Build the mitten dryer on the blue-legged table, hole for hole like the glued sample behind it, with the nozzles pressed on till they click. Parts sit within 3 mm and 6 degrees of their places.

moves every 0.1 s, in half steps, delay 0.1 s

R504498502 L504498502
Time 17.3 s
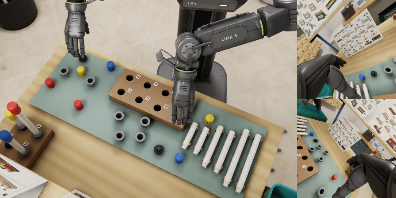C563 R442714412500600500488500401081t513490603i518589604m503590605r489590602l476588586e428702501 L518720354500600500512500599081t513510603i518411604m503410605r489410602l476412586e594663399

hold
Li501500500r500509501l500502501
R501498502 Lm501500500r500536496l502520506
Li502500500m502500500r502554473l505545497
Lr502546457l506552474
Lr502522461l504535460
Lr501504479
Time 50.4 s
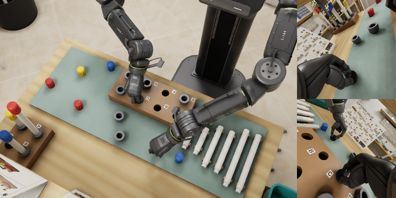C563 R485771390500600500472500404011t513526604i520551606m505549605r491535547l482535542e458730480 L504779341500600500593500538011t512474604i520450605m506450605r492466552l483467547e591716381

Rt500499500i500502500m500502500 L507440521500504500500r500500498l500500498
R502492501t500498500i500502500m500503500 L509432546500506500500e533456478
R502478501t500498500i500503500m500503500 L513432574500508500500t502486495i498508497m499507497r500500498l500499498e544450477
R497464495t500493500i500507500m500508500r500500502l500499503 L514440604502508501500t502484495r500499498e547454479
R487456487500498500500t500495500r500499503 L518452622503510500500t502483494i498509496m499508496e541464484
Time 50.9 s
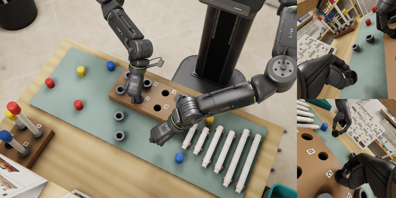C563 R485770390500600500472500404017t513523604i520554606m505553605r491535547l482535542e457730481 L505767350500600499594500535011t513474604i520451605m505451605r492466549l482467544e597709377

R467458471500494503500t500497500r500498504l501498505 L520464631501510498500l500499499e534474489
R447466455502492501500r500499505l500499503 L520474636501510498500r500499499e523482493
R431478442500490500500t500497500i500504500m500504500l500500502 L518480635501510498500e514488496
R428490440500490500500t500491500i500509500m500509500r500500503l500500501 L519484627503510500500
R436502446497490500500t500490500i500510500m500510500l500500501 L517488616503510500500
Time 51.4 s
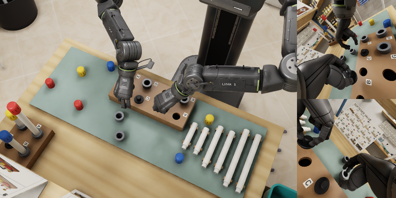C563 R475763381500600501476501403030t512518604i520561606m505561605r491534553l481534547e457725476 L508760377500600499596500528010t513474604i520451605m505451604r492465548l482465543e605703374

R448512456499492502500r500500502l500500501 L514494604503508500500
R465520470l500500501 L512508584501506498500m500507497r500499499
R482524483499498502500 L509524559501506498500
R495522493 L505532535
Rl501500501 L505530517t501486495i499508497m500506497l500499499
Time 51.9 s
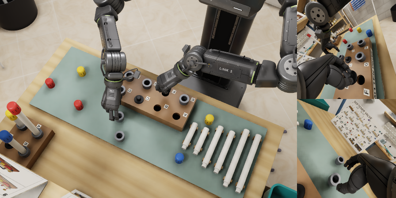C563 R466767374500600501481501402048t512509604i520570606m505570605r491534555l481534549e458726471 L511763396500600500597500523010t513474604i520451605m505451605r492464547l482465543e603705375

L504522508t501488497i499507498m500505498
R503498502 L503512502
Rl500499501
hold
hold
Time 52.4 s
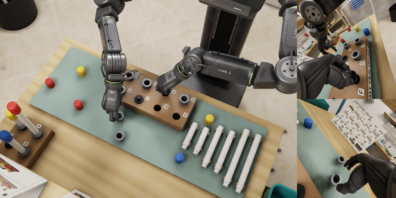C563 R466768374500600500481500402048t512509604i520570606m505570605r491534556l482533550e459726471 L511766397500600500597499523011t512474605i520451605m505451605r492464547l482464542e603707375

R502518501 L502500501
R502538501 L500502503
R502554501 L500506503
R503556502t500503500i500498500m500497500 L500508503
R503548502t500505500i500496500m500495500e510512497 L503508502
R504536501t500505500m500495500 L503508502
